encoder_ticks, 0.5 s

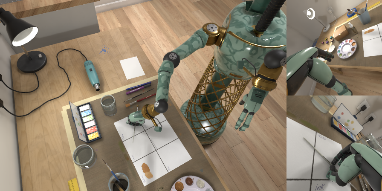R joints 82 37 83 51 51 78 -83, 516 -382 748, 2 -6 -100, 28 -96 6, 0, tips 14 30 90, 16 44 91, 6 37 62. L joints 150 -7 45 70 -47 -59 55, 455 -17 1001, 0 0 -100, -100 0 0, 81, tips 13 10 103, 18 -89 104, 3 -89 105. Torso joints 557. Camera 853 -223 1571, -51 -18 -84, -36 93 2
2985,2472,2995,2624,2629,2939,1099,0,14,30,90,16,44,91,6,37,62,3751,1973,2563,2848,1515,1376,2675,81,13,10,103,18,-89,104,3,-89,105,557

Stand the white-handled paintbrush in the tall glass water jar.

2998,2477,2995,2636,2632,2953,1097,1,15,34,88,17,40,90,6,37,57,3752,1974,2563,2851,1515,1377,2675,81,13,10,103,18,-89,104,3,-89,105,557
